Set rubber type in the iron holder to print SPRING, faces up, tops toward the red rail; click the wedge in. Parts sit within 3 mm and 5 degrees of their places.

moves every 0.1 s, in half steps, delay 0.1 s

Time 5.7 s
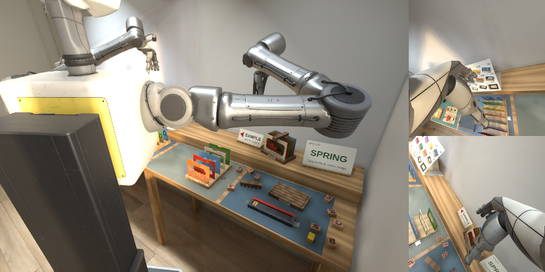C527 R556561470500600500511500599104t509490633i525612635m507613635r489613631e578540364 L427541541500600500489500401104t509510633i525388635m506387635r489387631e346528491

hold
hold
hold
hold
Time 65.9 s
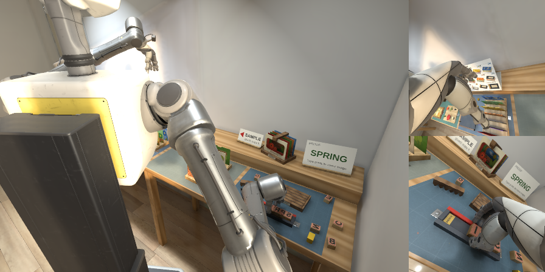C527 R566663409500600503558497581043t514520634i526579635m507580635r489545563e522592306 L426541541500600500490500401104t509510633i525388635m506387635r489387631e346528491

R499484498500502500500t499493500i500508500m500508500r500499506
R506472493500510500500t500499500r500500504
R514462486500520500500r500500503
R529466476499540498500
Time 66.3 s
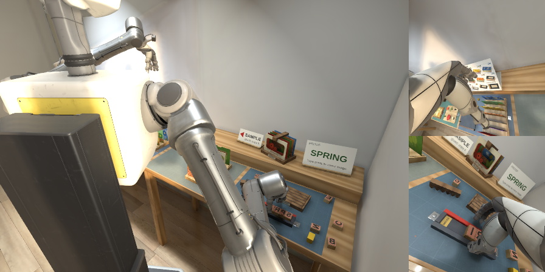C527 R568658408500600504562497578057t512513634i526587635m507587635r489544570e522591306 L426541541500600500490500401104t509510633i525388635m506387635r489387631e346528491

R547476467499560498500
R560488460499574498500r500500501e455568539
R568496454497582499500
R572498453497586499500
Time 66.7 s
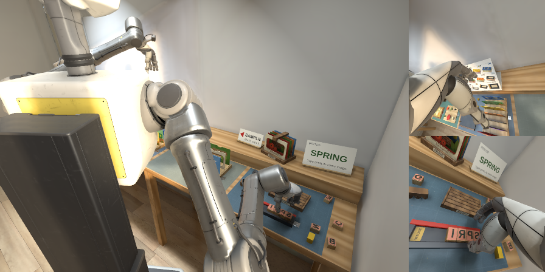C527 R578654401502600503590497543057t513514634i526587635m507587635r489544571e513600309 L426540541500600500490500401104t509510633i525388635m506387635r489387631e346528491

R572500453497588499500
R570500454497588499500e509564591
R566500455496584500500e526552591
R557498463495572498500e532538584
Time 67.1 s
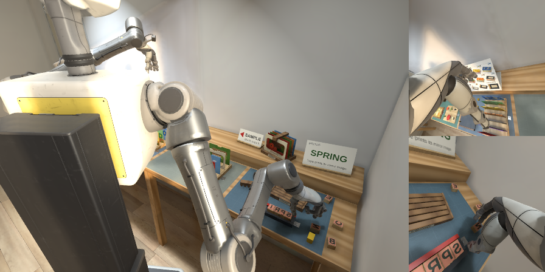C527 R596654390502600501597498474057t513514634i526587635m507587635r489544572e512617329 L426541541500600500490500401104t509510633i525388635m506387635r489387631e346528491

R545498472495556498500e531526569
R527496481497536499500e524514546
R513496489497518499500
R504498494497508499500
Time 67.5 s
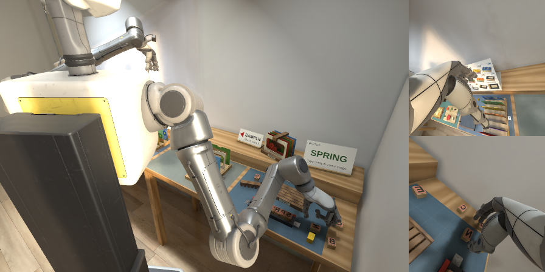C527 R602654386503600499585497448057t513514634i526587635m507587635r489544572e516620338 L427541541500600500490500401104t509510633i525388635m506387635r489387631e346528491

hold
hold
hold
hold
hold
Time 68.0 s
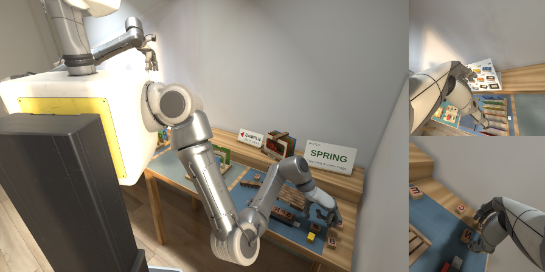C527 R603654385503600498584497447057t513514634i526587635m507587635r489544572e517620339 L426541541500600500490500401104t509510633i525388635m506387635r489387631e346528491

R497496499
hold
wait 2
R499510498t501504500i500496500m500496500
R499522498t501505500i500495500m500495500
